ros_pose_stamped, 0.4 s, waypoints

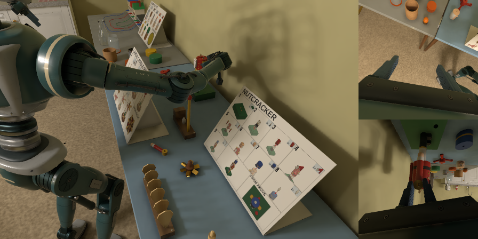R 639 -480 965, 74 46 -49, -63 73 -27, 22. L 550 461 1104, 39 -31 -87, -63 -78 -1, 92. Base. Camera -430 -716 1474, 74 27 -62, 34 -94 0
right_pose: {position: {x: 0.6387, y: -0.4805, z: 0.9649}, orientation: {x: -0.365, y: 0.783, z: 0.060, w: 0.501}}
right_gripper: {position: 0.0218}
left_pose: {position: {x: 0.5504, y: 0.4612, z: 1.1045}, orientation: {x: 0.911, y: -0.325, z: 0.242, w: 0.083}}
left_gripper: {position: 0.0917}
base: {forward: 0.0000, left: 0.0000, turn_left: 0.000}

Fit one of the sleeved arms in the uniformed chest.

right_pose: {position: {x: 0.6404, y: -0.4786, z: 0.9648}, orientation: {x: -0.365, y: 0.783, z: 0.061, w: 0.500}}
right_gripper: {position: 0.0096}
left_pose: {position: {x: 0.5505, y: 0.4612, z: 1.1045}, orientation: {x: 0.911, y: -0.325, z: 0.242, w: 0.083}}
base: {forward: 0.0001, left: 0.0000, turn_left: 0.000}
